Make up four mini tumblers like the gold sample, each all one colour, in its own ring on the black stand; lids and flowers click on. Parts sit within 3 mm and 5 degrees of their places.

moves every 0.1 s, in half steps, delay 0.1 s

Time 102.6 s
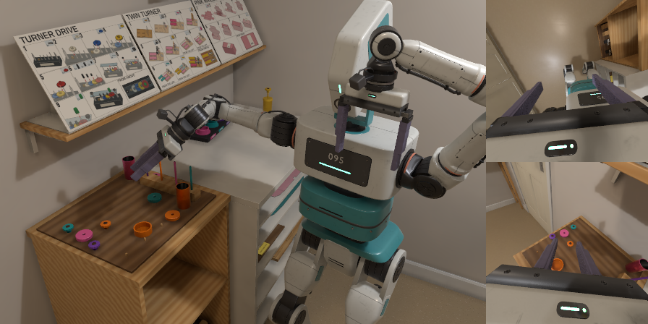C529 R413666529426564481475500597047e470643614 L570617466500600500422500563128e639579453

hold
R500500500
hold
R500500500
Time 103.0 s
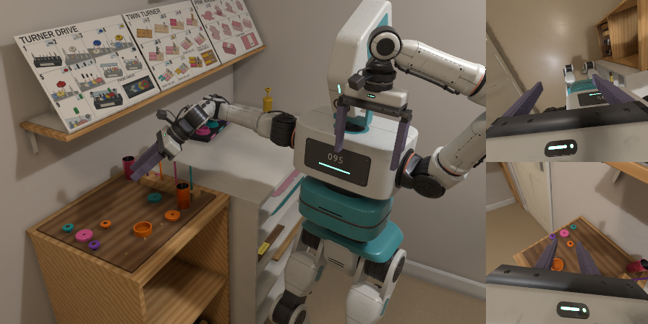C529 R413666529426564481475500597047e470643614 L571617466500600500422500563128e639579453

hold
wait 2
R505518498501504498529
R513540494501510496500
R519564488502516494500
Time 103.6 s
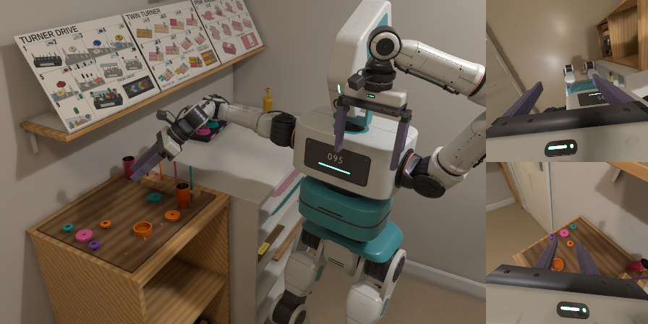C529 R414669528426565483477500597047e469643612 L571617466500600500422500563128e639579453

R524580485501520492500
R525594483501524492500
R525598483501526492500
R513594488500522494500
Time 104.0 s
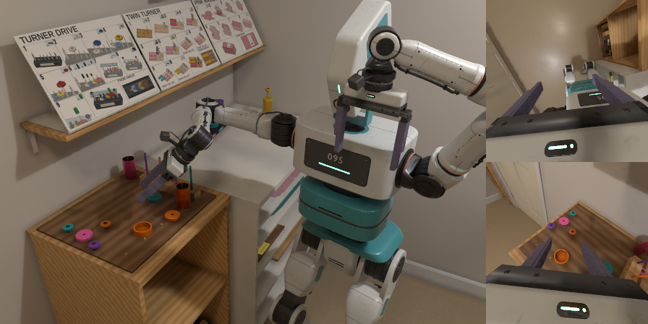C529 R419687525428569495493500600076e463645601 L571617466500600500422500563128e639579453

R501584492501518498500
R492564497500512500500
R490544499
R492526499
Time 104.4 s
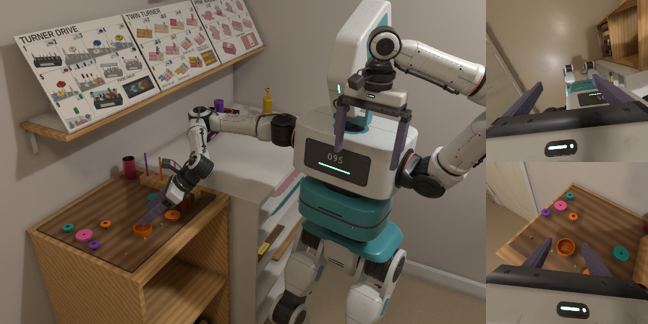C529 R419703524429570504505500600076e461649596 L571617466500600500422500563128e639579453

R494514500
hold
hold
hold
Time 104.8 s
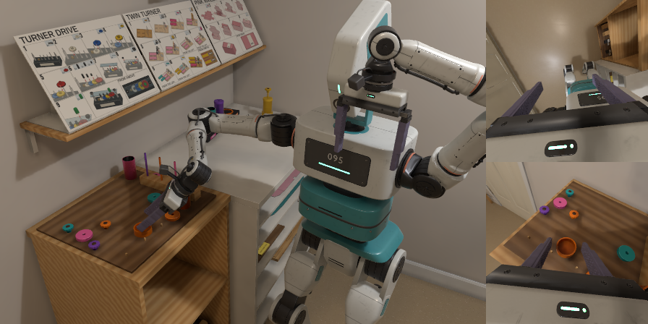C529 R418707524429570504505500600076e461649595 L571617466500600500422500563128e639579453

hold
hold
hold
R501498498
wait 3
R493510502
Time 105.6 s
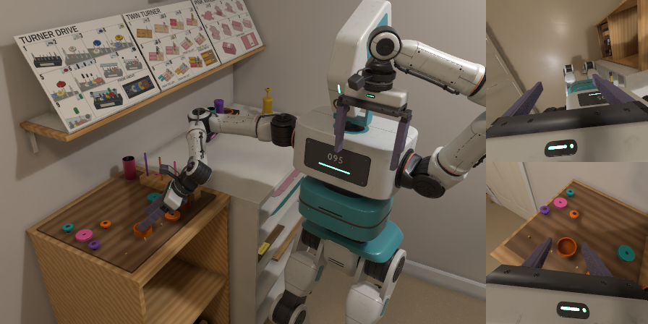C529 R418706523429570504505500600076e461649595 L571617466500600500422500563128e639579453

R487520502
R487528502
R489528500e498496495
R494522500e499498497
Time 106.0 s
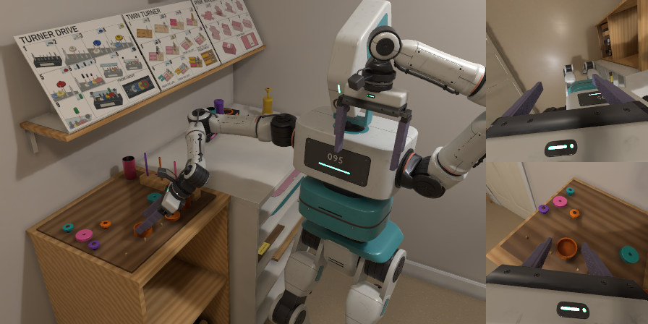C529 R415711524429571504505500600076e460650595 L571617466500600500422500563128e639579453

R496512501
hold
R500502500
R502500501501500498471
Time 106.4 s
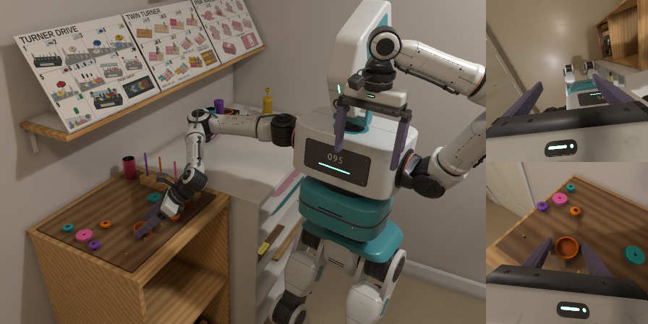C529 R414714524429570504505500600076e460650595 L571617466500600500422500563128e639579453

hold
R500500500
hold
hold
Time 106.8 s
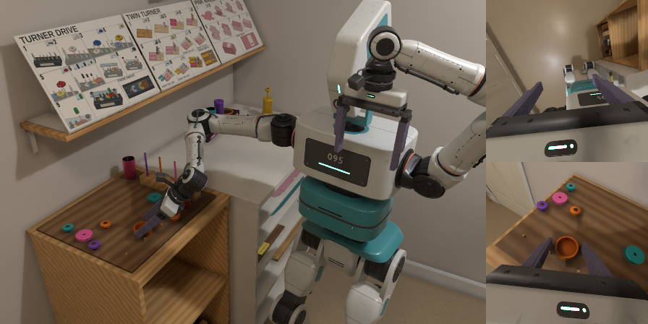C529 R415714524430571504505500600071e460650595 L571617466500600500422500563128e639579453

hold
hold
hold
R500480500
R500456500
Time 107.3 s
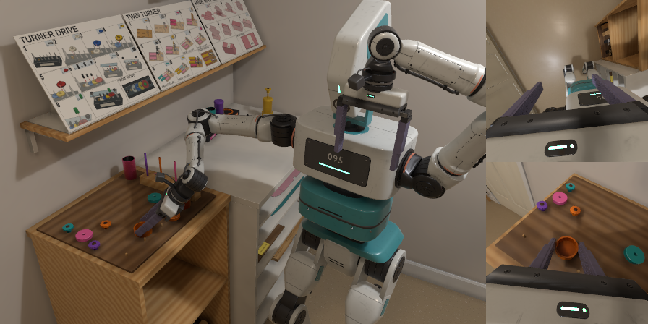C529 R415713524430571504505499600058e460650595 L571617466500600500422500563128e639579453

R499432504
R497414509500500500500
R490406522499494497500
R484404535499488496500
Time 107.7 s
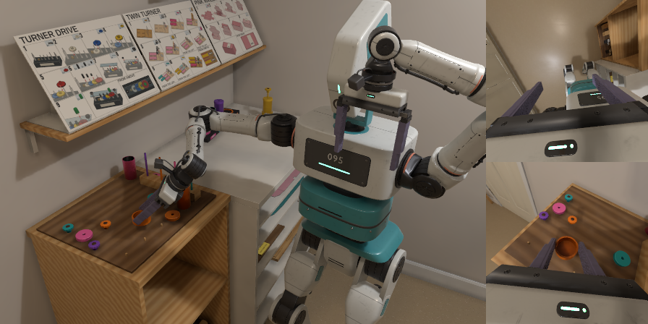C529 R414697525430571503504500600058e462646600 L571617466500600500422500563128e639579453

R479408548500486494500
R478412556501484492500
R483418562501484492500
R487426567501484496500
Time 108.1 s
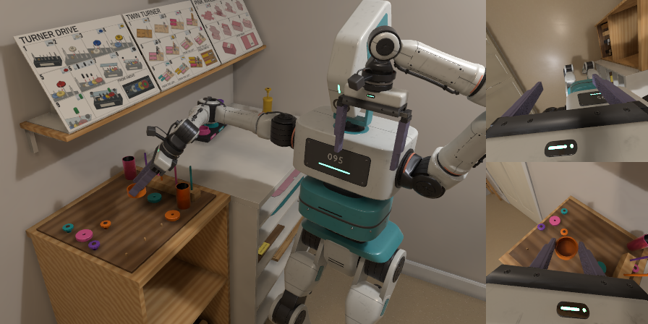C529 R410679534434575496494500600058e468644610 L571617466500600500422500563128e639579453

R491442569501482504500
R493462563499480508500
R495480549499482510500e552518552 Le501500498
R497490533499488510500
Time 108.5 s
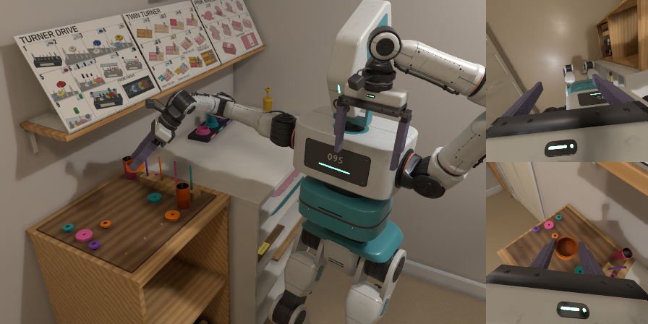C529 R408665551433573485478500598058e481646626 L571617466500600500422500563128e639579453

R497496516
hold
R500500500500500500500
hold
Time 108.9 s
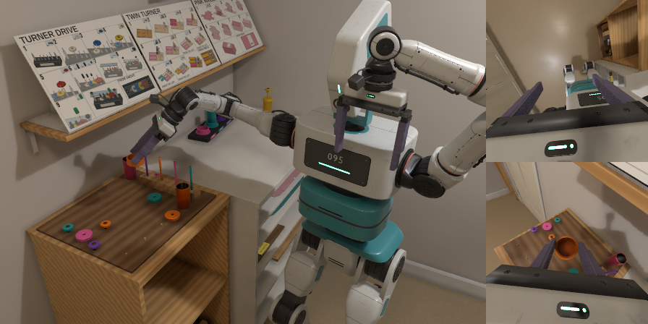C529 R407665554432571482475500597058e483647628 L571617466500600500422500563128e639579453

B499500500
B492500505
B479500514
B465499523
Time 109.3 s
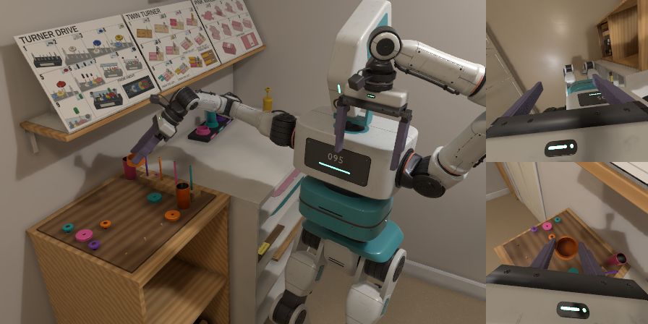C529 R408665553432571481473500596058e484647629 L572618467500600500422500562128e643579457

R504496501 B453499530
L503498503 B446498535
B442498537
R500500500500498500500 B443498537
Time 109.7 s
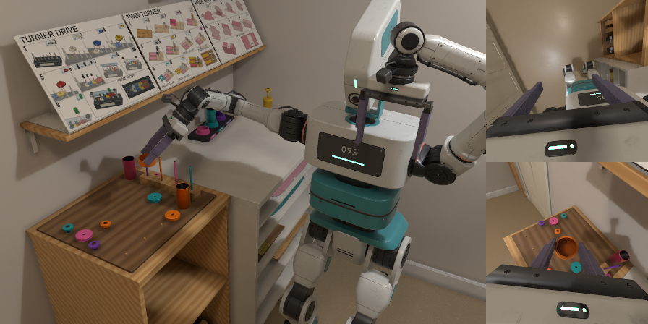C529 R421665553434571475464500593058e489647636 L593617483500600500416500554128e665579482

B448498534
B457499528
R498502499 B469500520
B483500512
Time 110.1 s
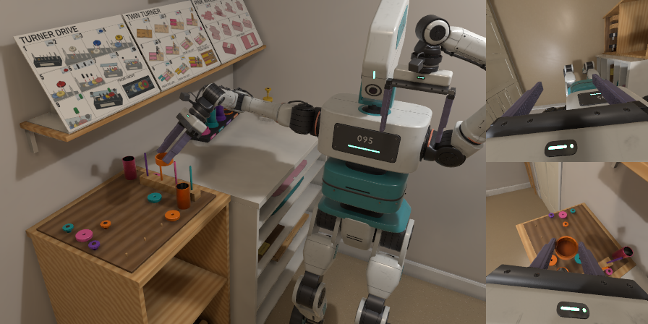C529 R433664554436570468455500589058e492647642 L610617501500600500411500546128e679579501

R498502499 B495499501
B498500489
B493500475
L501500503 B487500463
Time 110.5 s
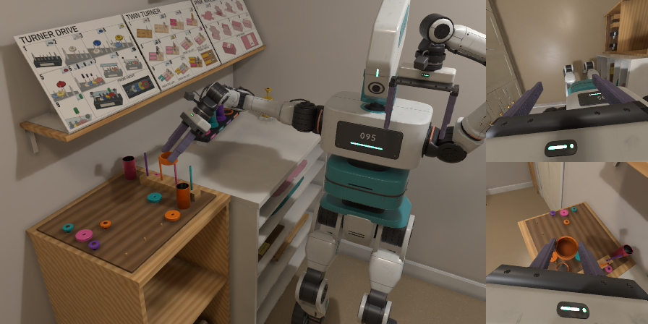C529 R434665559437571469456500590058e496647649 L611617504500600500412500547128e680579505

R502498507 L500498506 B483501451
B480501442
R499500502 B477501435
R501498503500502500500 B476502430
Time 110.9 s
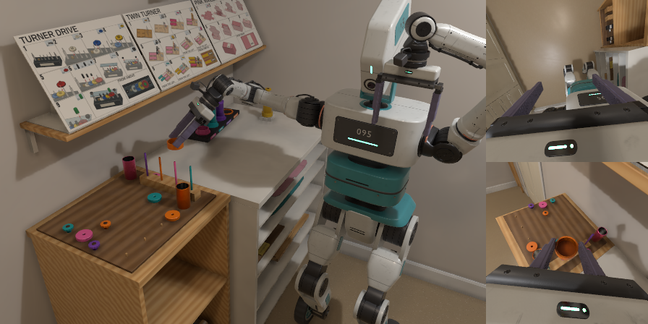C529 R438665595432571479470500596058e515647676 L603617513500600500420500560128e670579502

R501498503 B475502427
B476502427
B477501429
B478501434
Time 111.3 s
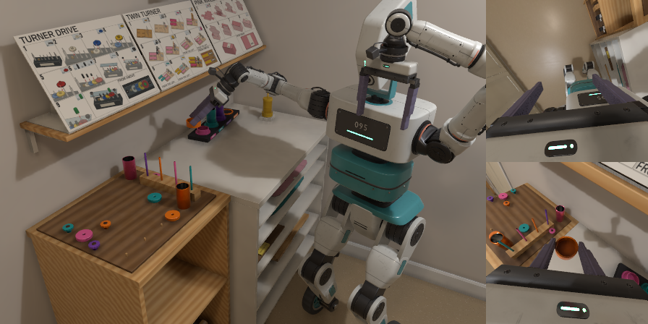C529 R452665644429571495493500600058e545647705 L595617526500600500436500577128e657579501

B480501442
B484501452
R499500497 B488501462
B492500474
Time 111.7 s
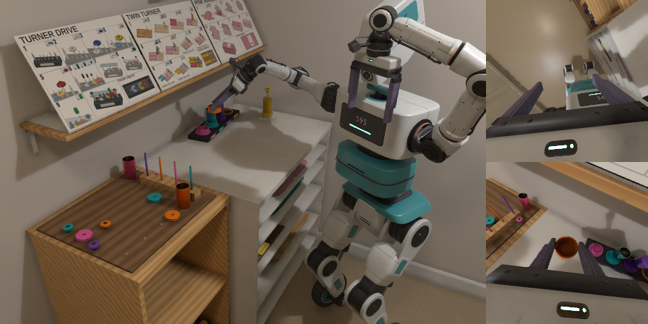C529 R467665675429571506509500600058e564647718 L590617536500600500448500586128e650579501

R499500497 B496500488
R498500495 L501500498
R498500495
hold
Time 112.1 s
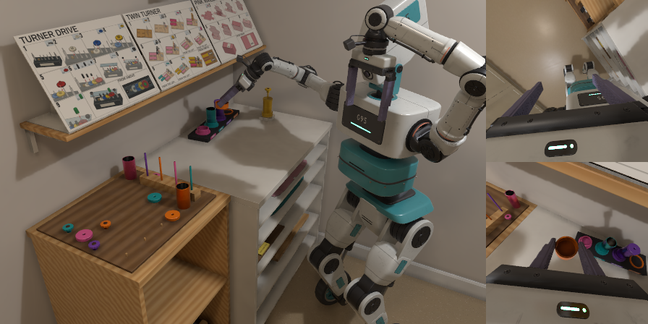C529 R473665683430571510514500599058e571647722 L589617539500600500452500588128e648579501

hold
hold
hold
hold
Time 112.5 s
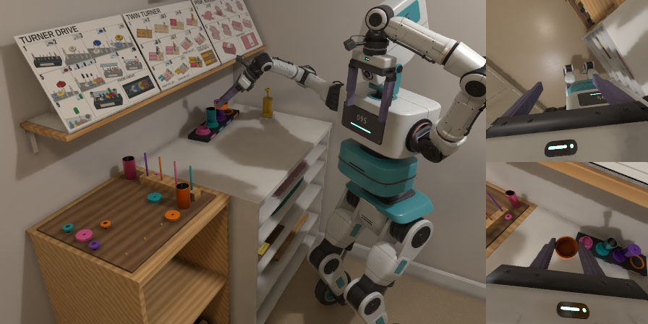C529 R473665683430571510514500599058e571647722 L589617539500600500452500588128e648579501

R500506500e500506500 L500506500e500506500
R500520500e500520500 L500520500e500520500
R500536500e500534500 L500536500e500534500
R500546500e504540501 L500546500e501542498
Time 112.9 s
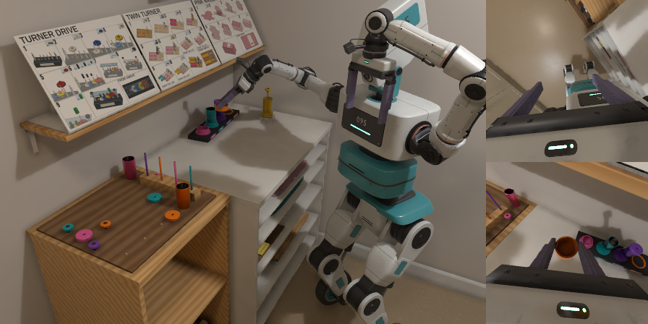C529 R473669683430571510514500599058e571651722 L589622539500600500452500588128e648583501

R500550500e504542501 L500550500e499544496
R500546500e502542501 L500546500e499542496
R500538500e500538500 L500538500e500538500
R500536500e498538499 L500536500e499538502
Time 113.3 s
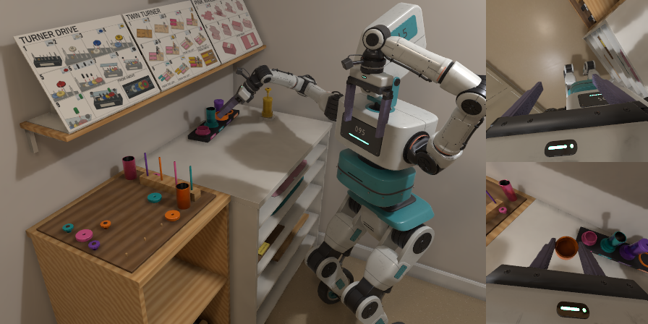C529 R473679683430571510514500599058e572660722 L589632539500600500452500588128e648592500

R500528500e494540498 L500528500e500536506
R500514500e494526498 L500514500e500522506
hold
hold
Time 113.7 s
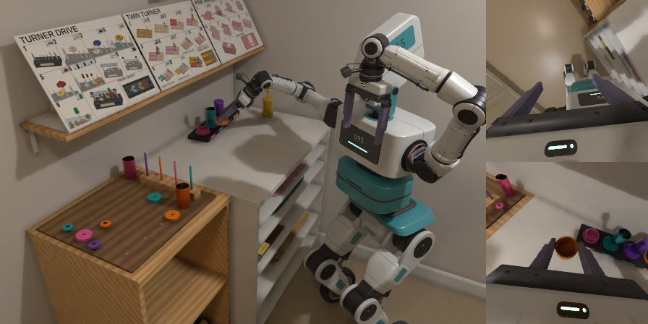C529 R473683683430571510514500599058e571666722 L589636539500600500452500588128e648597501

hold
hold
R501508515499506502500
R503516533500514506500 L500500500
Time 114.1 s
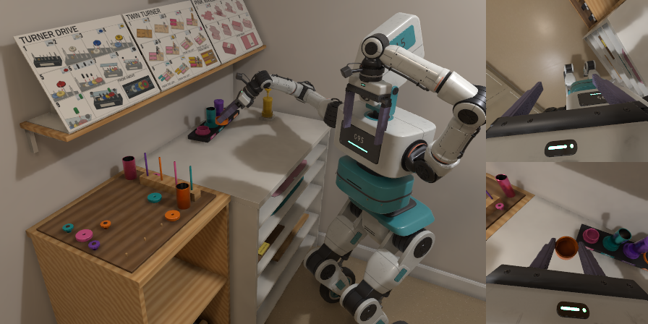C529 R473684684430570511516500599058e572666722 L589636539500600500452500588128e648597501

R507526553501520509500
R509534571502526511500
R512538587504530514500
R517538597506530513500e554508509
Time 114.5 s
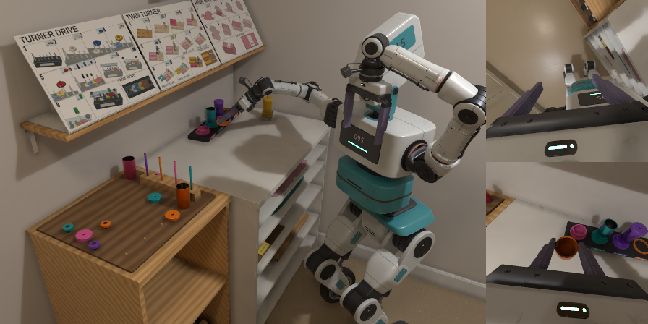C529 R474691699428564526534501594058e582666725 L589636539500600500452500588128e648597501

R521536603507528511500e556510505 Le500500500
R525532604505526510500e552512502
R527526605504522508500
R529524605503518503500
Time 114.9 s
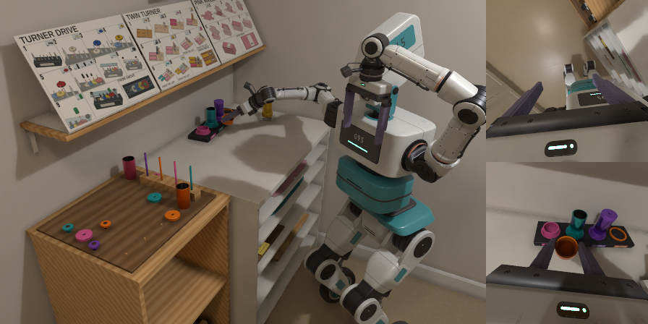C529 R479698722430557542552500586058e594668726 L589636539500600500452500588128e648597501

R529516605500516500500
R530512606499516497500e535506497
R529508605498514495500e522506497
R522504605494514494500e509500499
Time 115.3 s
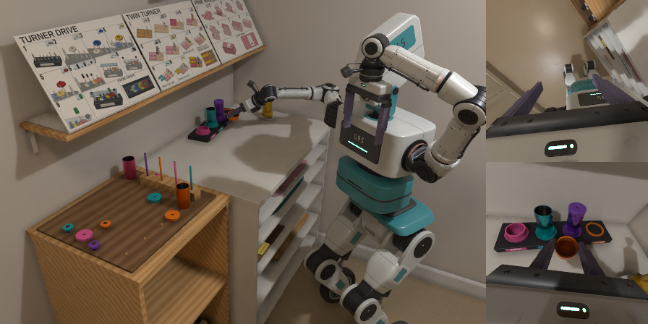C529 R486701746436559550561500579058e603669725 L589636539500600500452500588128e648598501

R516500605493512491500e491492501
R507500602491510488500e473486503
R488500589491508488500e456486504
R473502571493504491500e442490503
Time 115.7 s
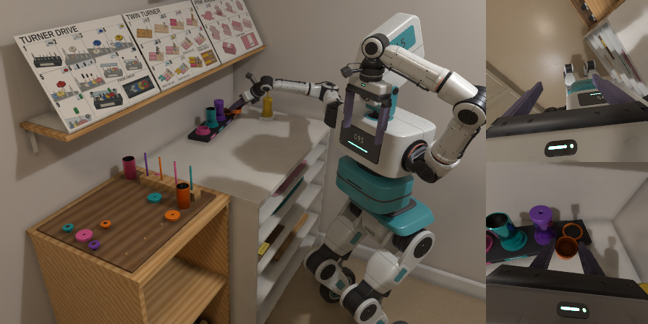C529 R486701768445567549567500574058e597666726 L589636539500600500452500588128e648597501

R468508548496500494500e447498500
R471512528497498497500e460500499
R480512514
R491510507
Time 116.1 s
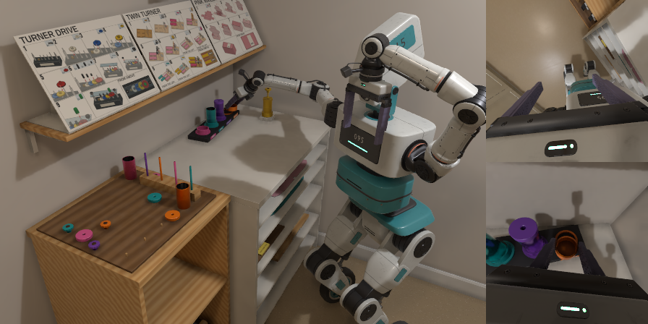C529 R481704776447571547567501574057e588666726 L589636539500600500452500588128e648597501

hold
hold
hold
hold
R488502511501500498500
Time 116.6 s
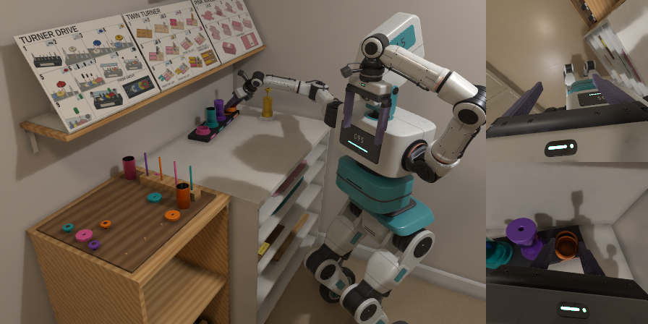C529 R480704777447571547567501574057e588666725 L589636539500600500452500588128e648597501

R476504519
R471510524
R474514525
R484516516
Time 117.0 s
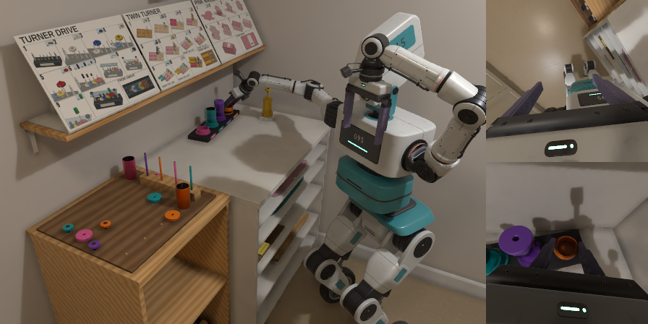C529 R475707782448571547567500574057e580665725 L589636539500600500452500588128e648597501

R494516506
R497516501
R500514500
R500510500
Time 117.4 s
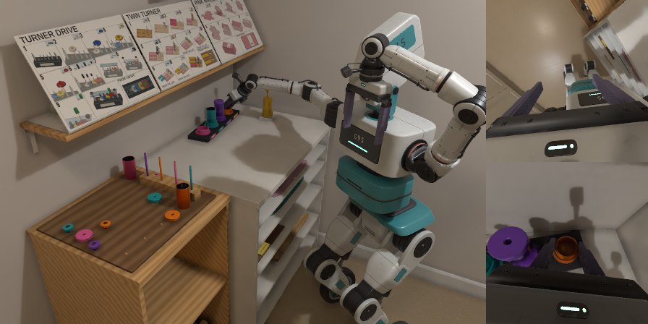C529 R474710782447571548567500574058e580665724 L589636539500600500452500588128e648597501

hold
hold
R500502500500500500500
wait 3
R500500500
hold
hold
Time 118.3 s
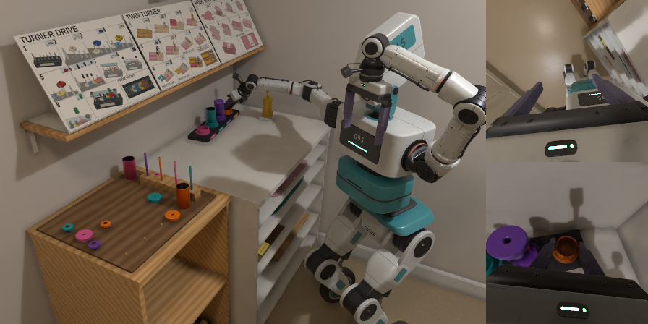C529 R474710782447570548567500574057e580665724 L589636539500600500452500588128e648597501

hold
R500500500500500500519
hold
hold
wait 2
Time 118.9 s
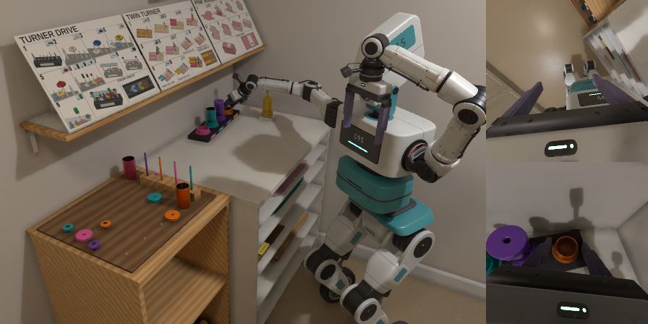C529 R474710782447570548567500574076e580665724 L589636539500600500452500588128e648597501

hold
R503484497
R509466493
R523462489500502500500
R534466487502504501500
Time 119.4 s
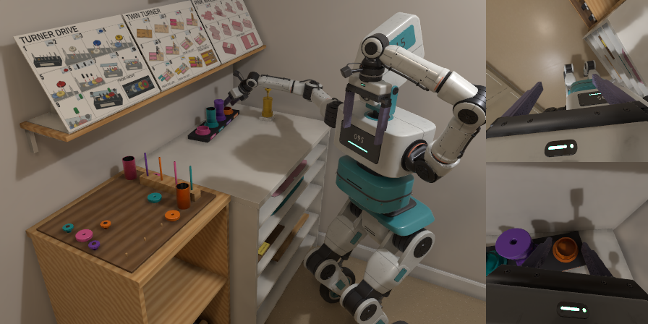C529 R476704781447570548567500574076e583665725 L589636539500600500452500588128e648597501

R547476474502504501500
R553486457501504503500e564506504
R543490432503500503500e563508501
R530490409503496503500e551502499
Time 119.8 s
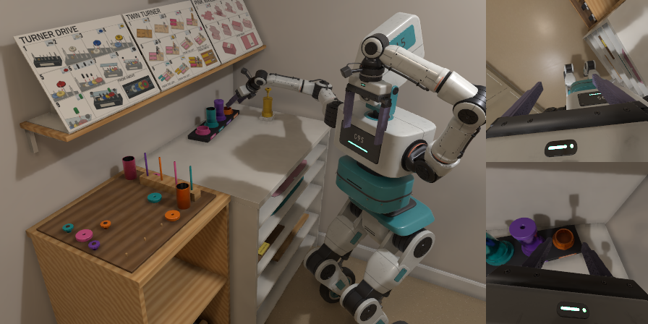C529 R487700771447568551569500573076e596665726 L589636539500600500452500588128e648597501

R517486398501492503500e537502498
R507484394499490502500e520500498
R498484391500488500500e506498500
R492484391502486501492e496498501
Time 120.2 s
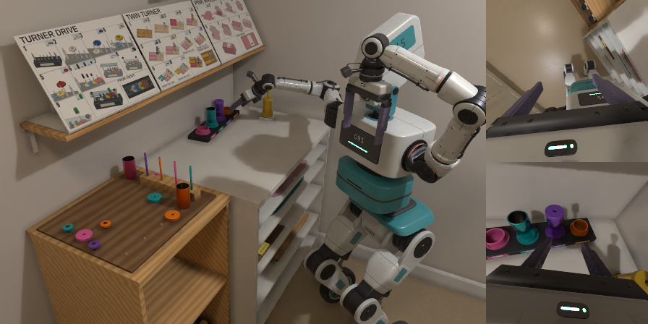C529 R489696748442566548564500577076e601665725 L589636539500600500452500588128e648597501

R485482391501486503500e480500502
R484482390501486503500e472498501
R481482392501484503500e463494502
R477480392501484503500e456492499
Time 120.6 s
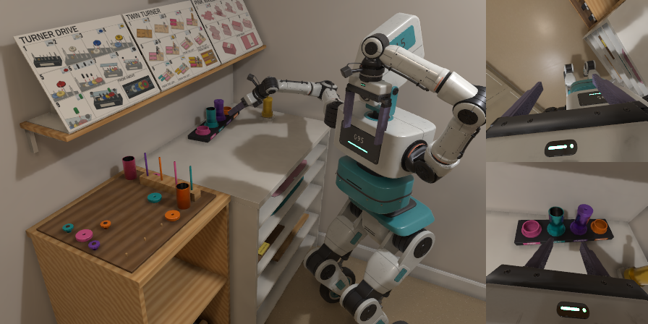C529 R486692724436564542555500584068e596664726 L589636539500600500452500588128e648597501

R477484392501484503500e447496500
R474482393501484504500e441494494
R473484395501484504500e434498494
R471482395502484505500e427496489
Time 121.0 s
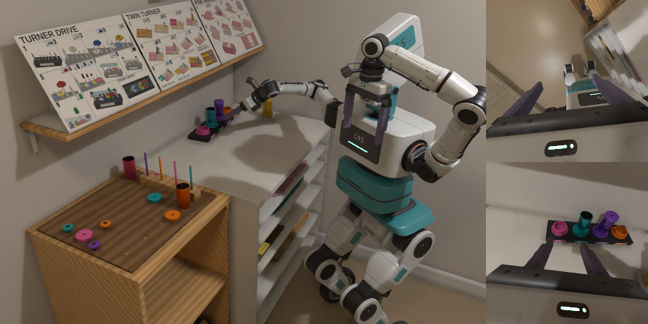C529 R481688703430562536546500589068e587664725 L589636539500600500452500588128e648597501

R472484393502484505500
R470484392502484507500
R470486394502484507500
R470486394502484507500
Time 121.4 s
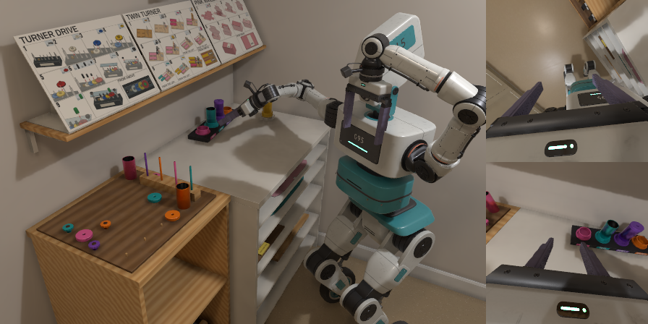C529 R474684676423557528533500594068e565662720 L589636539500600500452500588128e648597501

R471486395502484507500
R471488395502486507500
R472488393502486507500
R472488393501486509500e426498440
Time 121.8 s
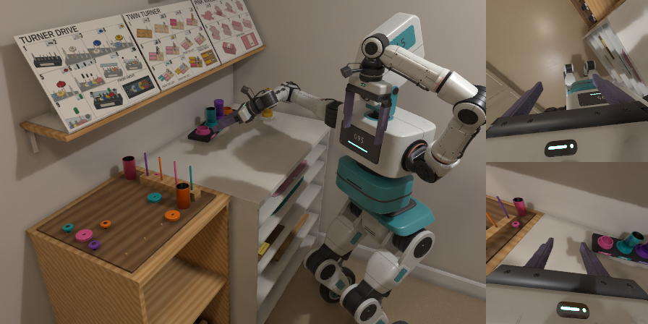C529 R468681652417553520523500597068e546662709 L589636539500600500452500588128e648597501

R472488393501486509500e432496436
R474490393501488509500e435496432
R474490393502488507500e439494426
R474490393502488507500
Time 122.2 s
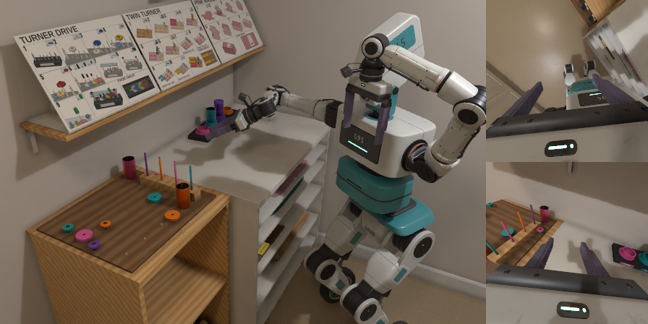C529 R462679629413547512514500599068e531661693 L589636539500600500452500588128e648597501

R478490395500490506500
R478492393500492506500
R478492393500492506500
R480492393500492506500
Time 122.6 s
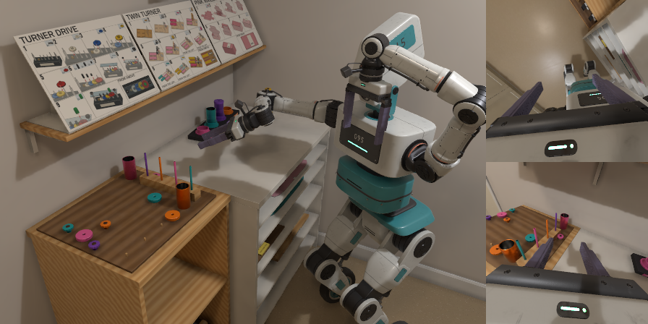C529 R457677605410543507508500600068e521661674 L589636539500600500452500588128e648597501

R482492394500494506500
R485492393
R487494394499498504500
R487496394
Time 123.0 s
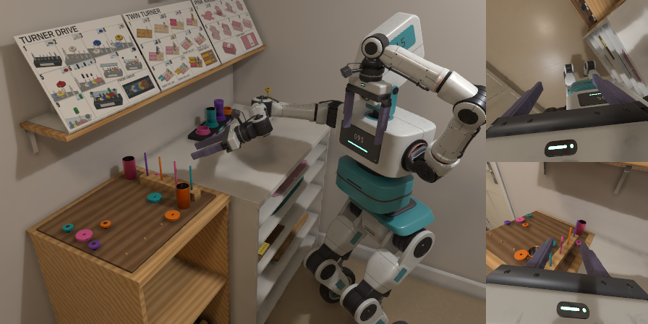C529 R453675581409541505506500600068e517660652 L589636539500600500452500588128e648597501

R488498394499500504500
R490500397501502504500
R491508410499504502500
R491516429500504500500
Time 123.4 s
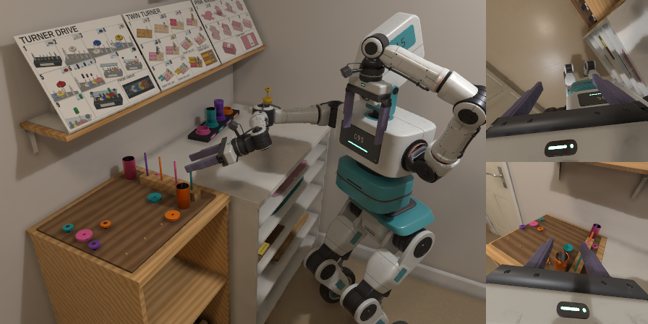C529 R451676559408539508508500600068e519659628 L589636539500600500452500588128e648597501

R491526459500504500500
R492534487
R492544516498500499500
R490550535e487520538
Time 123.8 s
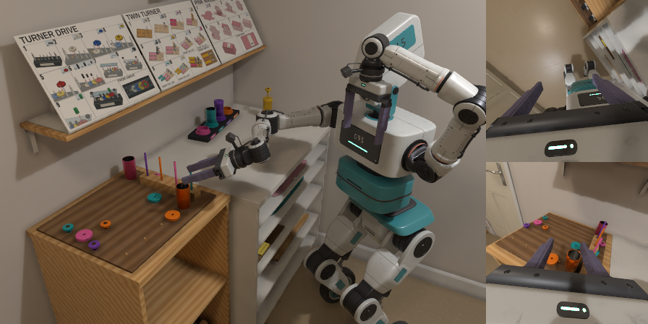C529 R450683555409539510510500599068e521663622 L589636539500600500452500588128e648597501

R492546535e488514540
R494536528e492516529
R496524518
R497512509
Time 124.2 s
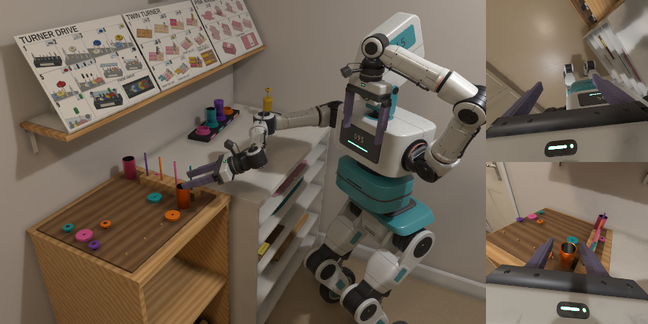C529 R448691561409539509510500599068e519666629 L589636539500600500452500588128e648597501

R499504504
hold
hold
R490514503
R483528505
